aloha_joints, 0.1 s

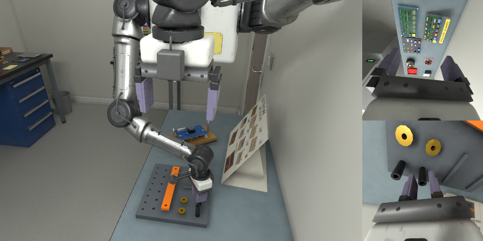R joints 26 3 -86 77 27 -78 -46, 279 83 70, 0 0 -100, -82 -57 0, 28. L joints 110 19 -107 74 -69 85 -128, 609 90 607, 0 0 -100, 0 100 0, 94. Torso joints 749. Base. Camera 948 179 779, -84 -21 -50, -24 97 0
[1.924, 0.329, -1.873, 1.300, -1.200, 1.492, -2.236, 1.00, 0.455, 0.049, -1.499, 1.344, 0.473, -1.354, -0.796, 0.30, 0.749, 0.000, 0.000, 0.000]

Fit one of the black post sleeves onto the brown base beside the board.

[1.924, 0.330, -1.873, 1.300, -1.200, 1.492, -2.236, 1.00, 0.452, 0.044, -1.501, 1.323, 0.470, -1.336, -0.800, 0.30, 0.749, 0.000, 0.000, 0.000]
